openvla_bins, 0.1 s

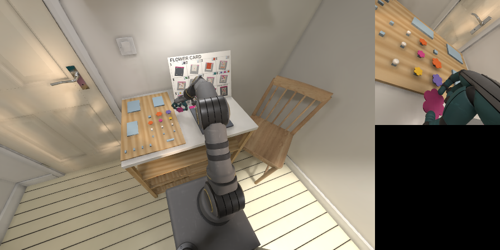R -47 -92 774, 0 64 77, -98 -16 13, 22, tips 14 15 91, 14 61 92, 6 37 57. Base. Head -18 50. Camera 578, 0 -64 -77

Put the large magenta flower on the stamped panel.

147 127 130 128 128 128 56 128 128 128 128 128 128 128 128 128 128 128 128 128 128
